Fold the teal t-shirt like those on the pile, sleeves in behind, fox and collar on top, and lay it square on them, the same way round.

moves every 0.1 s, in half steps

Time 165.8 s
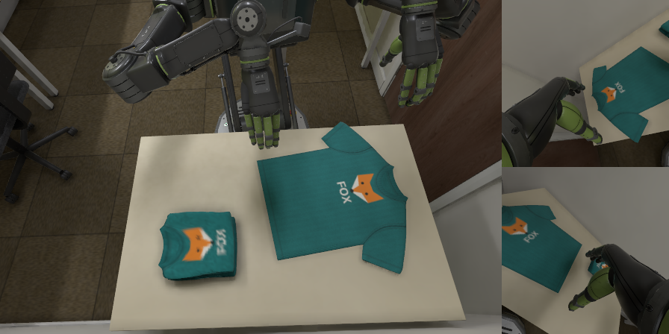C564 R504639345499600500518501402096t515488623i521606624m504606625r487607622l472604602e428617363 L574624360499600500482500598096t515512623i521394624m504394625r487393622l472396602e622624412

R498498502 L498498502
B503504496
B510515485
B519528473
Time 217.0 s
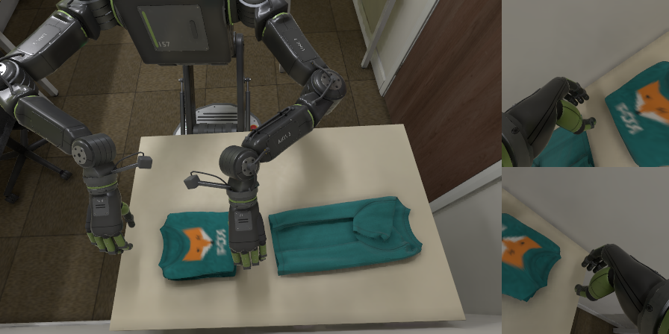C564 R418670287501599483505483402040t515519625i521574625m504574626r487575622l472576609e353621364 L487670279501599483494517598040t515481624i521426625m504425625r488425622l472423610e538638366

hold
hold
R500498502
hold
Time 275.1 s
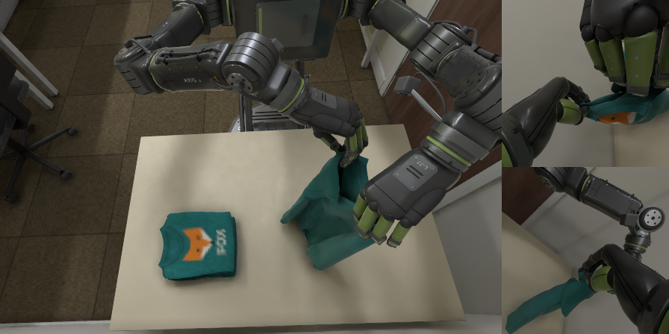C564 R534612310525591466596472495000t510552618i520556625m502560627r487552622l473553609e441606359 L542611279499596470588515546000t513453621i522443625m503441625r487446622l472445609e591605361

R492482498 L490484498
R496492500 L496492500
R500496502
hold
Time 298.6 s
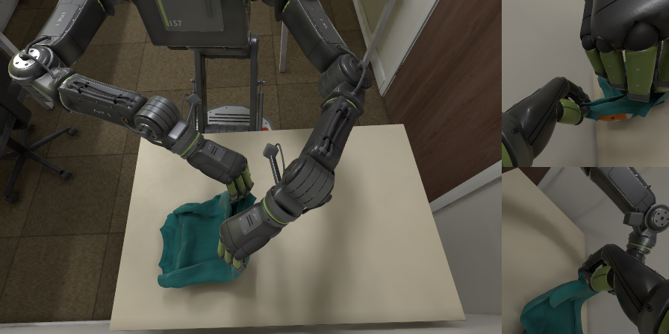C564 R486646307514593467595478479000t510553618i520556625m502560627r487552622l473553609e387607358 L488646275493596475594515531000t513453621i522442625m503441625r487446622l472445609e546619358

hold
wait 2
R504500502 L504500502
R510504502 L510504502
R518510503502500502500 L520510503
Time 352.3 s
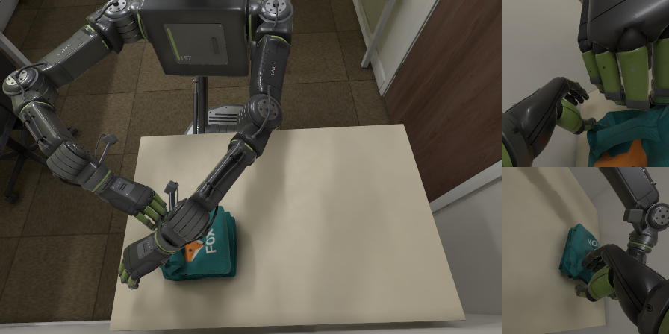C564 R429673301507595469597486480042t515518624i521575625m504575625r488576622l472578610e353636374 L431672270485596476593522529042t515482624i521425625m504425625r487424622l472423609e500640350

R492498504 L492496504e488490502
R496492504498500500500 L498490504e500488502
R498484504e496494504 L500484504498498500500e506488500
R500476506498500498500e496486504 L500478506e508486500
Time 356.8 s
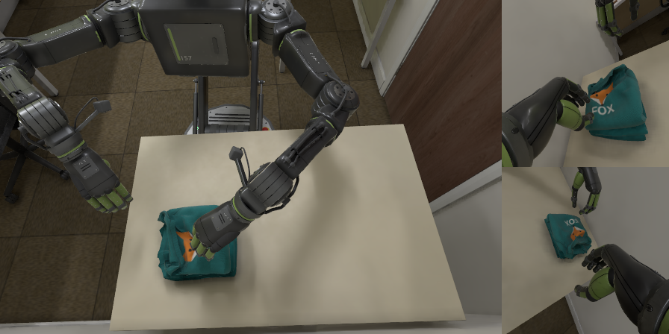C564 R415658309498600495567498426044t515518624i521576625m504577625r488577622l472579610e347621381 L471661284483598488588521544021t516470624i521435625m504433625r488434622l473431610e545638356

R535500463492472504500t500497500i500502500m500502500r500502500l500502500 L508508504500498506500t500492498i500504499m500502499r500503500l500503500
R535500465492470504500 L508510504500498508500t500502501i500501500m500503500
R535500467492470504500t500498500i500502500m500502500r500502500l500502500 L508510504500498506500t501492498i500505499m500503499r500503500l500503500
R537502467492470502500 L506508504500498506500t500502502i500501501m500503501
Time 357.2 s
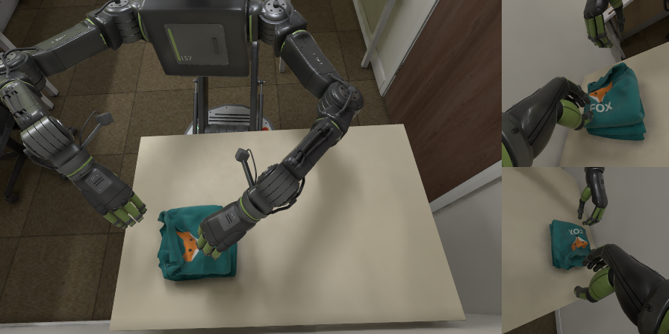C564 R423658301496599489582497443048t515515624i521578625m504579625r488579622l472581610e355624373 L473664284479597487586525545014t515466623i521438625m504436625r488437622l472435610e548640358

R537502469492472504500t500498500i500502500r500502500e543502469 L502508504500498506500t501493498i500503499m500501499r500502500l500502500
R537504471494474506500 L502510504498500506500t499503502i500500501m500502501
R539504473496476508500m500501500l500501500 L502510504498500506500t500494498i500504499m500502499r500501500l500501500
R539510473496478508500i500501500 L504508502500498506500t499503502i500500501m500502501
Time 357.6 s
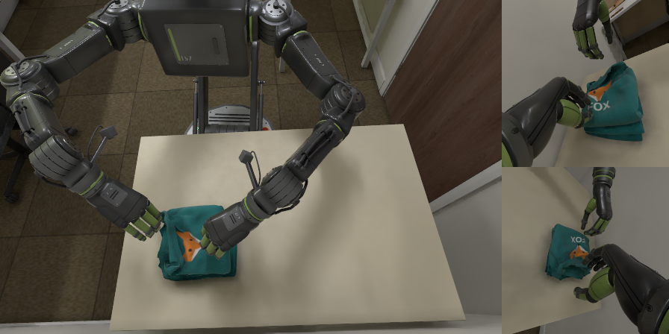C564 R432659293495599484592498462051t514514624i521580625m504580625r488581622l472582610e366624366 L473666285474596486584529546010t515464624i521440625m504439625r488439621l472437610e551643359

R539510475496480508500t501499500i500501500m500501500r500501500l500501500 L502508502500498506500t500494498i500503499m500501499r500502500l500502500
R541512477496478510500i500501500m500501500 L500510504500500506500t500503501i500499501m500501501
R541514477494478510500t500499500i500501500m500501500r500501500l500501500 L502510504498500506500t500496499i500502500m500501500
R537514481496480508500t500499500r500501500 L502508502t500504502i500500501m500501501
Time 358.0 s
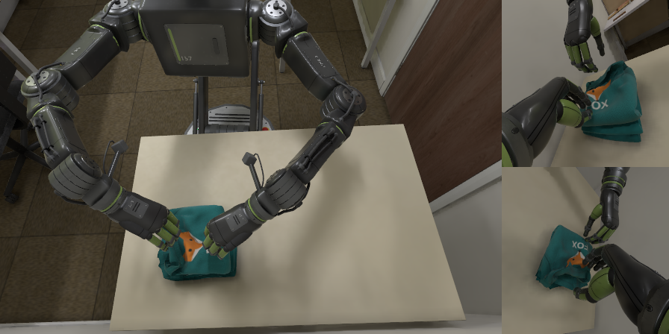C564 R441663287492598480597504478053t515513624i521581625m504581625r488581622l472584610e379626360 L474669285470594486582533546007t515462623i521441625m504440625r488441621l472438610e552646361

R531512485496484506500 L500506502500498504500t500496499i500503499m500501499
R522508491496488504500 L498502504t500503501i500499500m500501500
R512504496498494504500 L498500504500500502500
R504500500500498502500 L498500502
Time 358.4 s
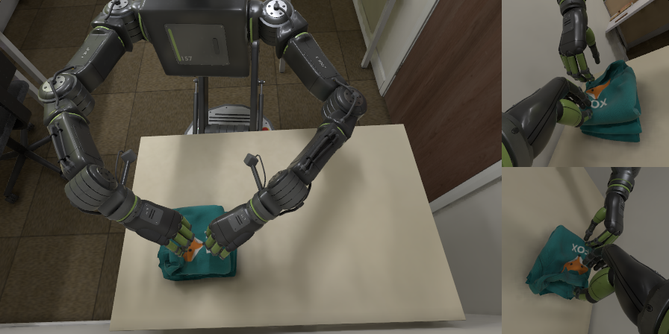C564 R446665285490597477599507487054t515512624i521581625m504581625r488582622l472584610e388627358 L474670285468594485581535547007t515463624i521442625m504441625r488441621l472438610e553648361

hold
L498498502
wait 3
L496496502
R496496502
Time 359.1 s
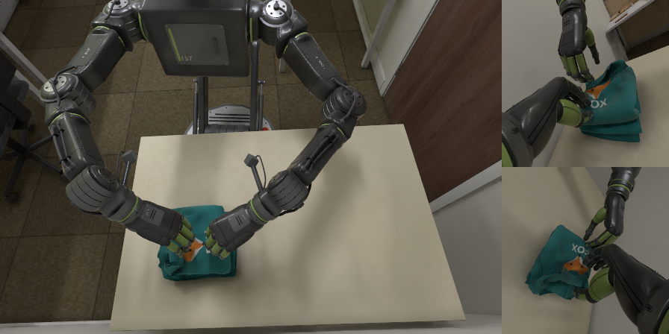C564 R446665284490597477599508487054t515512624i521581625m504581625r488582622l472584610e388627358 L474670285468594486581535546008t515465624i521441625m504441625r488441621l472438610e553648361

hold
L498498502
hold
hold
L500500502
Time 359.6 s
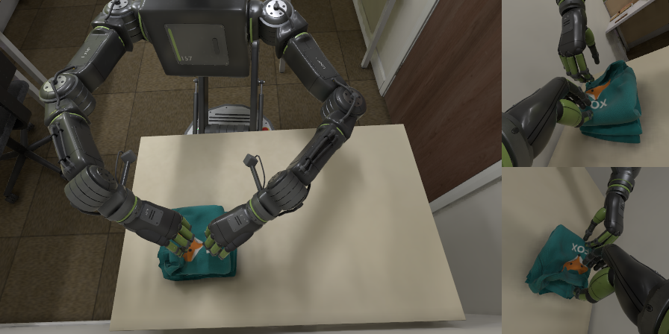C564 R446665284490597477599508487054t515512624i521581625m504581625r488582622l472584610e388627358 L473670285468594486581535546008t515465624i521441625m504441625r488441621l472438610e552648361

L500504502
L500508502
L498510502
L498508502
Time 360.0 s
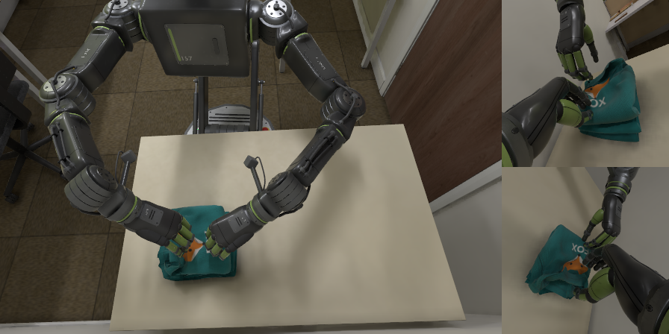C564 R446665284490597477599508487054t515512624i521581625m504581625r488582622l472584610e388627358 L473672285468594486581535547008t515465624i521441625m504441625r488441621l472438610e552649361

L498508504
L500508504
L500510502
L498510502
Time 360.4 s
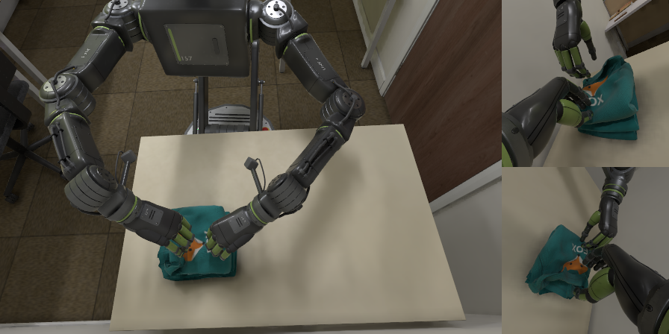C564 R446665284490597477599508487054t515512624i521581625m504581625r488582622l472584610e388627358 L474674285468594485581535546008t515465624i521441625m504441625r488441621l472438610e553650362

L498508502
L500508502
L500508502
L500508502
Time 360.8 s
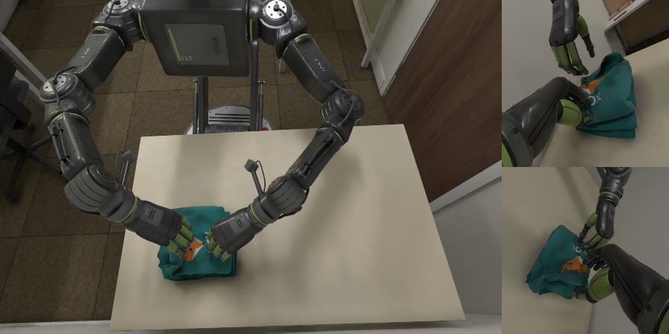C564 R446665284490597477599508487054t515512624i521581625m504581625r488582622l472584610e388627358 L474677285468594486581535546008t515465624i521441625m504441625r488441621l472438610e553651362

L498510502
L498510502
L498508504
L500508504
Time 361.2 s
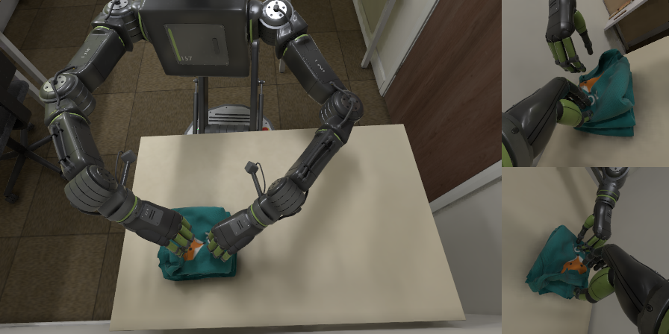C564 R446665284490597477599508487054t515512624i521581625m504581625r488582622l472584610e388627358 L473679285468594485581535547008t515464624i521441625m504441625r488441621l472438610e553653362

L500506502
L498496502
Lt500502500
Lt500502500
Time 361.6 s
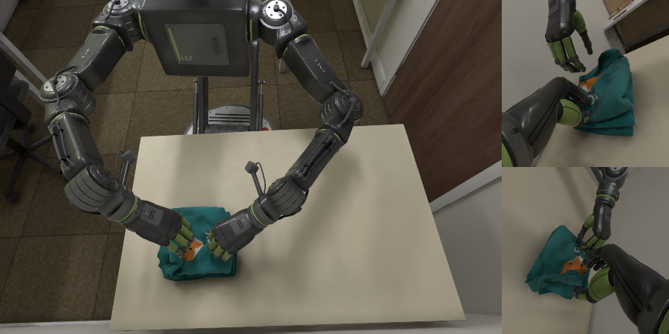C564 R446665284490597477599508487054t515512624i521581625m504581625r488582622l472584610e388627358 L474679285468594485581535547008t515464624i521441625m504441625r488441621l472438610e553653362

Lt500502500
hold
hold
R498502502 Lt500502501
R498508502
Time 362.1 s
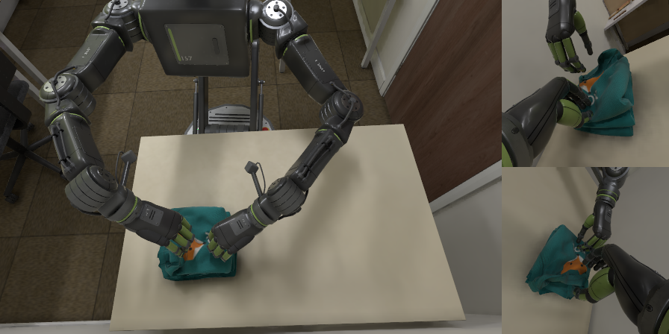C564 R446666284490597477599508487054t515512624i521581625m504581625r488582622l472584610e388627358 L474679285468594485581535547008t515465624i521441625m504441625r488441621l472438610e553653362

R498516502
R498522502
R498524502
R498524502
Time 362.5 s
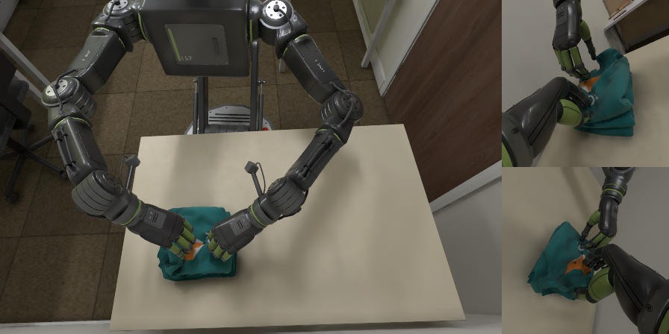C564 R446671284490597477599508487054t515512624i521581625m504581625r488582622l472584610e387630358 L474679285468594485581535547008t515465624i521441625m504441625r488441621l472438610e553653362

R498522502
R498516502
R494508502498500498500
R488504502
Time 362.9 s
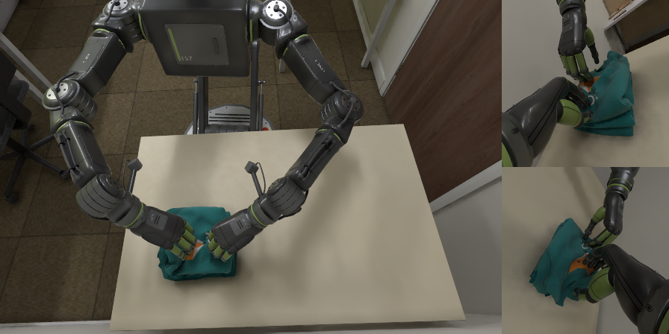C564 R445674284490597477599507487054t515512624i521581625m504581625r488582622l472584610e386632358 L474679285468594485581535547008t515465624i521441625m504441625r488441621l472438610e553653362

R482500499
R478500497
R476500497
R474500499
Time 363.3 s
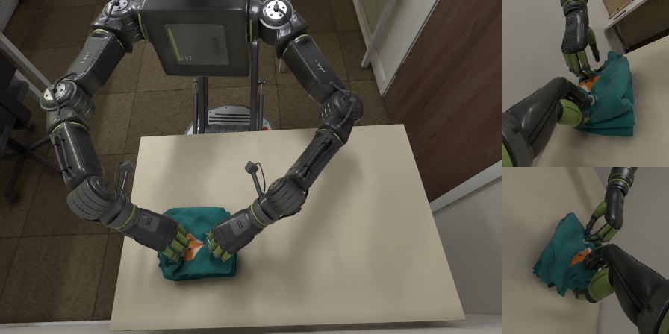C564 R440675283490597477599507487054t515512624i521581625m504581625r488582622l472584610e384633359 L474679285468594485581535547008t515465624i521441625m504441625r488441621l472438610e553653362

R474498499
R476496499
R476496499
R476496499
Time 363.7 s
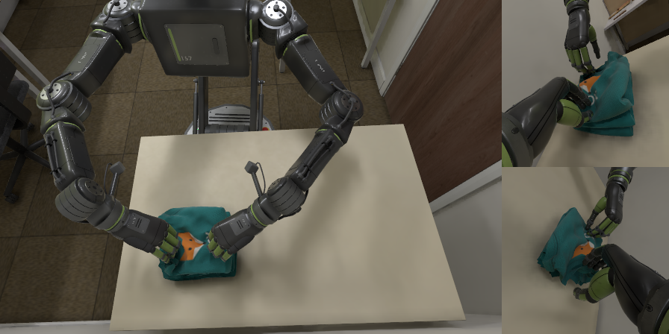C564 R435675283490597477599507487054t515512624i521581625m504581625r488582622l472584610e381633359 L474679285468594485581535547008t515465624i521441625m504441625r488441621l472438610e553653362

R474498499
R474498501 Lt500503500
R474498501
R474498499e492496504
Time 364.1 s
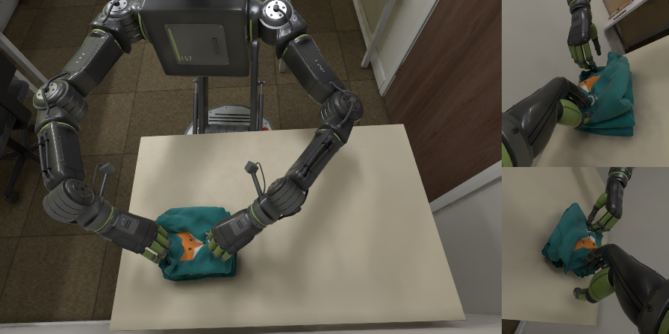C564 R429675282491597477599507487054t515512624i521581625m504581625r488582622l472584610e379634360 L473679285468594485581535547009t515465624i521441625m504442625r488441621l472438610e553653362

R472502499e492494502
R472502499
R476500499 Lt501498500i500501500m500501500r500506500l500506500
R478500501 Lt501493498i500504499m500502499
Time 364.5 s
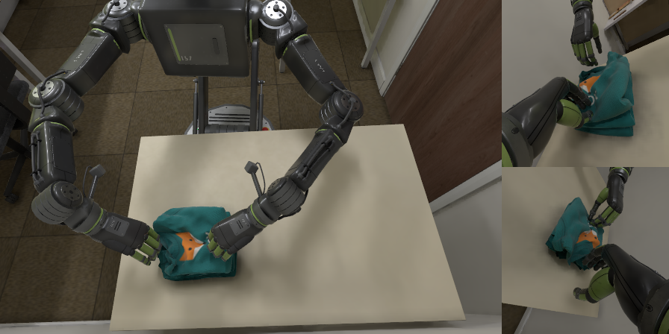C564 R424675281490597477599507487054t515512624i521581625m504581625r488582622l472584610e376633361 L473679285468594485581535547008t515465624i521442625m504442625r487443622l472441610e553653362

R482492503 Lt501488497i500506498m500503499
R484484503 Lt501491497m500503499l500502500
R486472506 Lt500496499i500502500r500502500
R486464506 Lt500501500i500501500l500502500
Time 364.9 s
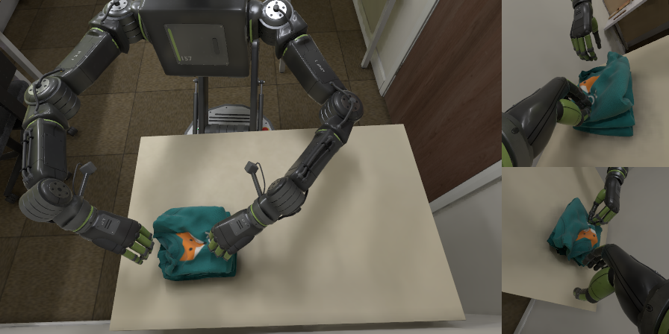C564 R420671282490597477599507487054t515512624i521581625m504581625r488582622l472584610e374632362 L473679285468594486581535547000t516457622i521445624m504445624r487447622l472445610e553653362

R490460506 Lt500503501i500500501m500499500
R492462506 Lt500503501m500499501r500502500
R496470506 Lt500503501i500499500
R498482506
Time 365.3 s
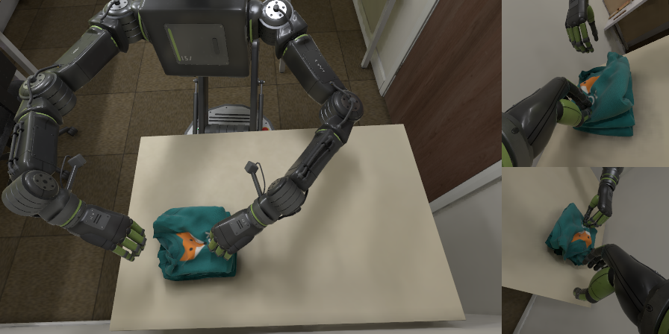C564 R419665283490597477599507487054t515512624i521581625m504581625r488582622l472584610e374629362 L473679285468594485581535546000t515460623i521445625m504444625r487448622l472446610e553653362

R500490502 Lt500502501i500499500
Lt500502501
R500498502
Ll500501500
Rt500499500i500501500m500501500r500501500l501501500
R504496502
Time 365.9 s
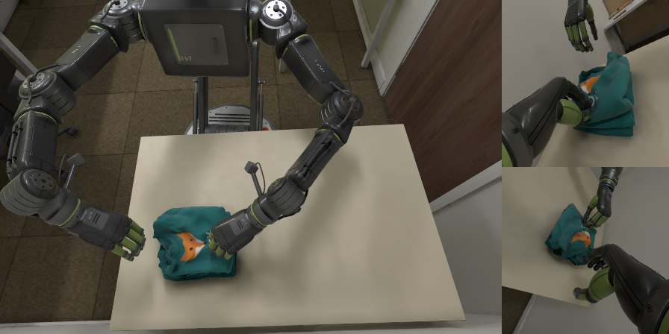C564 R419664282490597477599507487054t515512624i521581625m504581625r488582622l472584610e374628362 L473679285468594485581535547003t515462624i521444625m504444625r487449622l472447610e553653362

R510492500498502500500t500497500i500503500m500503500r500503500l500502500
R522488499496504498500
R530486497494504498500t500496500i500504500m500504500r500504500l500503500 Lt500501500
R536488497492506498500
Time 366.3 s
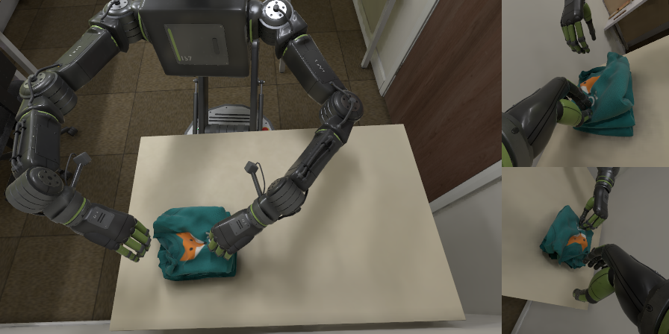C564 R423662282491596475599505485060t515509624i521584625m504585625r488585622l472587610e375628362 L473679285468594485581535546003t515462624i521444625m504444625r487449622l472447610e553653362

R538490495492508496500t500496500i500504500m500504500r500504500l501502499 L500500502
R538494495492506496500l500502499
R540496495492506496500e512496494
R542502493e522494495 L500500502498502500500
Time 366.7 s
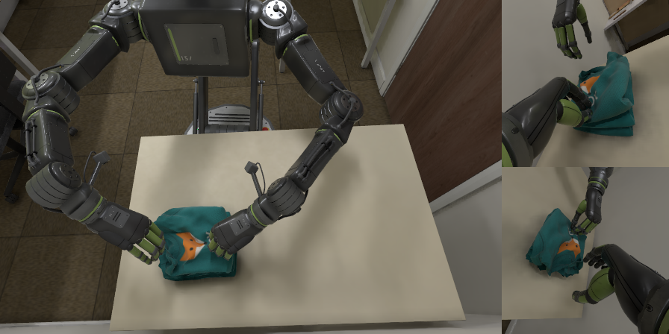C564 R432661280492595470598502479068t515506624i521588625m504588625r488589622l473587610e377627361 L473679285468594485581535546003t515462623i521444625m504444625r487449622l472447610e553653362

R544506493
R542514493
R536516493
R522524495
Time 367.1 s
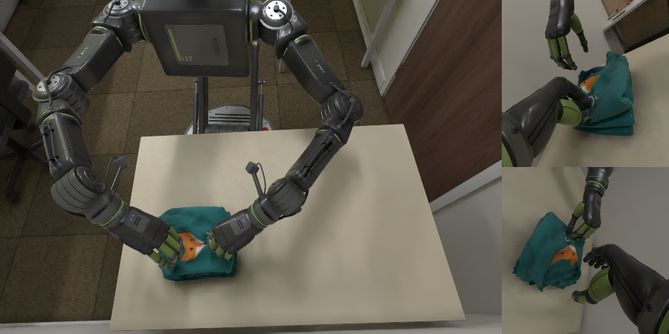C564 R441664278492595469598501479068t515506624i521588625m504588625r488589622l473587610e384628359 L474680285468593485582536545002t515462623i521444625m504444625r487449622l472447610e553653362

R510528496 L498500502
R502530498
R500532500
R500526502
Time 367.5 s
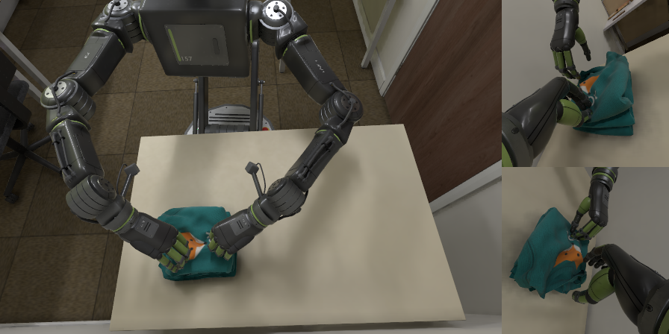C564 R443671277492595469598501479068t515506624i521588625m504588625r488589622l473587610e385632358 L473680285468593485582536545002t515462623i521444625m504444625r487449622l472447610e552653362

R498516502
R498506502 L500500502500500498500
hold
hold
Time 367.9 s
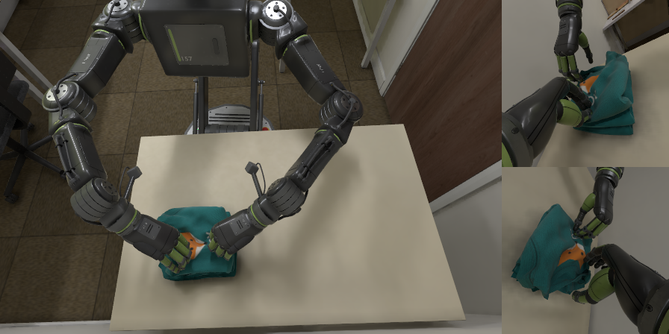C564 R443674277492595469598501479068t515506624i521588625m504588625r488589622l473587610e385633358 L474680285468594485582535545002t515461623i521444625m504444625r487449622l472447610e552653362

R498498502
R496500500
R490502498
R488504498
R484504497
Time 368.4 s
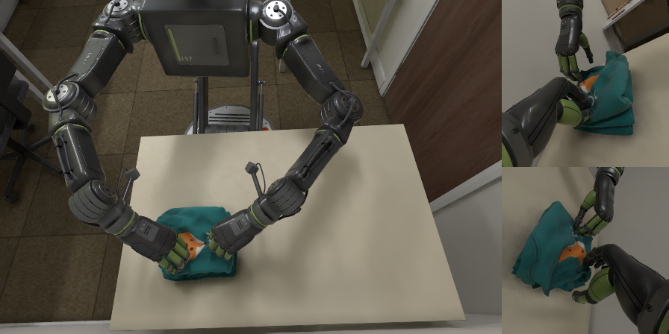C564 R441675276492595469598501479068t515506624i521588625m504588625r488589622l473587610e385634358 L474680285468594485582535545002t516461623i521444625m504444625r487449622l472447610e552653362

R482504497498502500500
R480504497
R480504497
R480500497
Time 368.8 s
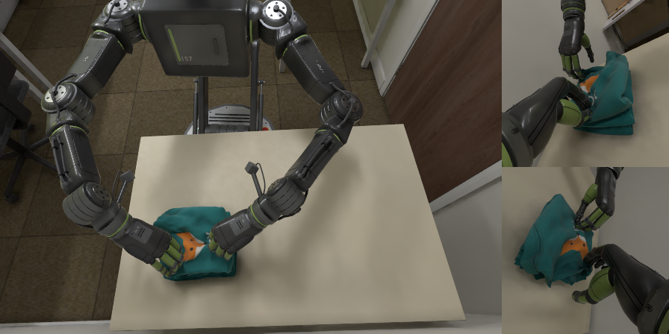C564 R437676275492595468597501478068t515506624i521588625m504588625r488589622l473587610e383635359 L474680285468594485582535545002t515461623i521444625m504444625r487449622l472447610e552653362

R480500497
R480500497
R478500499
R478498499
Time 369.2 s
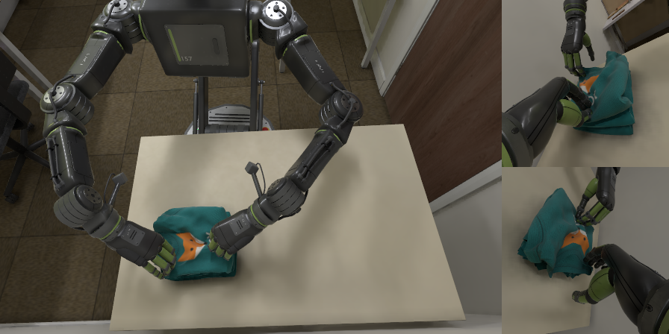C564 R433676274492595468597501478068t515506624i521588625m504588625r488589622l473587610e382635359 L474680285468594485582535545002t515461623i521444625m504444625r487449622l472447610e552653362

R478498499
R480500497
R478500497
R478500499
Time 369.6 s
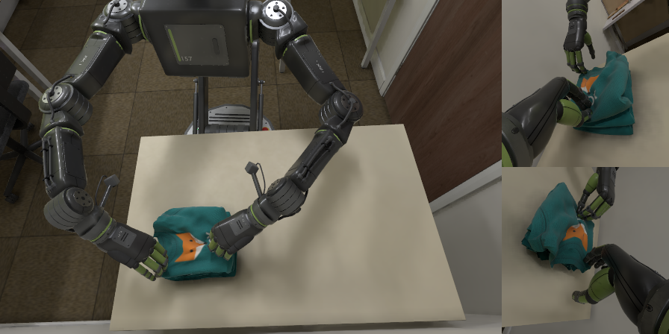C564 R428677273492595469597501478068t515506624i521588625m504588625r488589622l473587610e380636359 L474680285468594485582535545002t515461623i521444625m504444625r487449622l472447610e552653362

R478500499e494496500
R478500499
R478500499
R478500499
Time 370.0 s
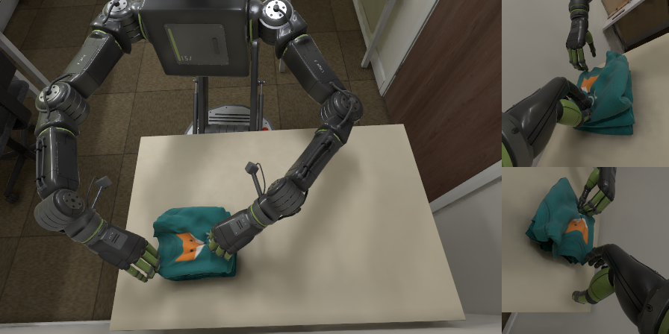C564 R424677272492595468597501478068t515506624i521588625m504588625r488589622l473587610e379636360 L474680285468594485582535545002t515461623i521444625m504444625r487449622l472447610e552653362

R478498499
R478492501
R478486503
R480478505
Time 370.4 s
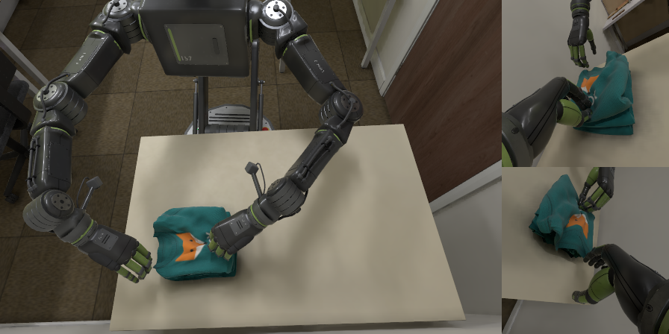C564 R419676272492595469597501478068t515506624i521588625m504588625r488589622l473587610e377635361 L474680285468594485582535545002t515461623i521444625m504444625r487449622l472447610e552653362

R486472508
R492466512
R494464512
R494462512
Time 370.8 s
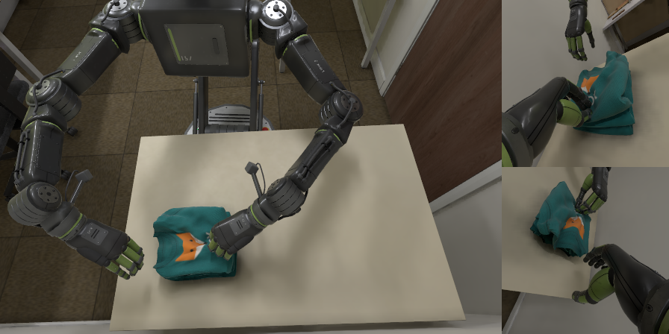C564 R416670274492595468597501478068t515506624i521588625m504588625r488589622l473587610e374633362 L474680285468594485582535545002t515461623i521444625m504444625r487449622l472447610e552653362

R496464512
R498474508
R500484506
Lt500502501
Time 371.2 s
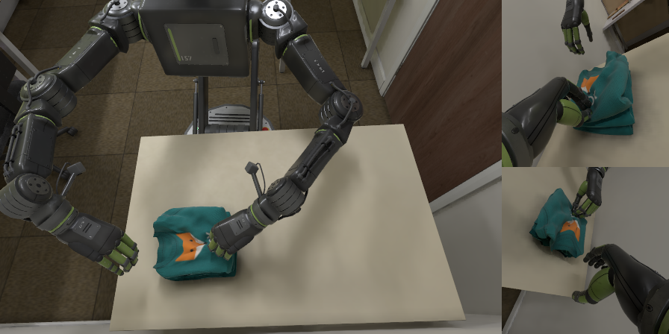C564 R416664275492595468597501478068t515506624i521588625m504588625r488589622l473587610e373630362 L474680285468594485582535545002t515461623i521444625m504444625r487449622l472447610e552653362

R500496504
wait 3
L500498502t500503500i500498500m500499500r500498500l500497500
L500496502502500502500t500505501i500496500m500496500r500493500l500495500
L500494502t500508501i500493500m500493500r500489500l499489500
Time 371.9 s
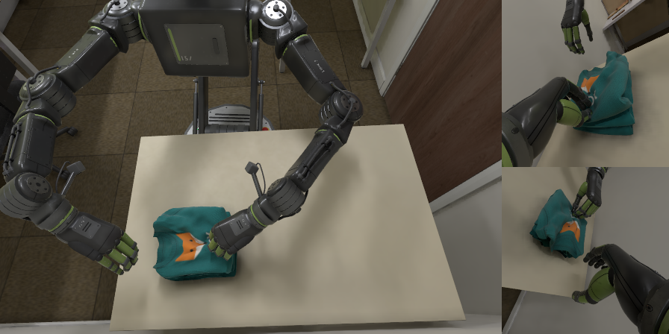C564 R416664275492595469597501478068t515506624i521588625m504588625r488589622l473587610e373630362 L474680285468594486582535546004t515462623i521443625m504443625r487446622l472445609e552653362

L500490502t500509501m500493500r500491499l500491500
L500482502t500510501i500494501m500494501r500491500l500493500
L500472502t500510500m500496500l501494500
L502464502t500508500i500495500m500495500r500494500l501493500
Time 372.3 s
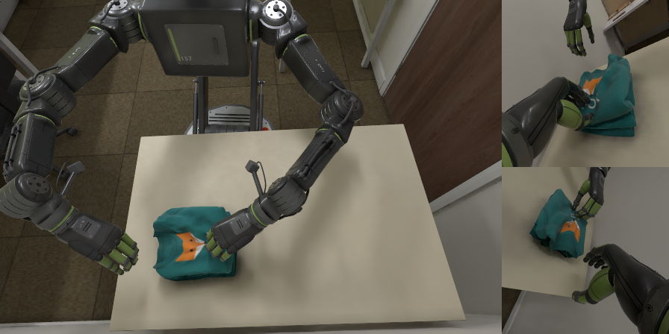C564 R416664275492595469597501478068t515506624i521588625m504588625r488589622l473587610e373630362 L474677285468594486582535546022t515472624i521435626m504435625r487435622l472435610e552652362

L504460502t500504500i500496500m500496500r500496500
L504458502t500503500i500495500m500495500r500495500l500494500
L504454500t500503500i500495500m500495500r500495500l500495500
L508454500t500504500i500494500m500495500r500495500l500494500
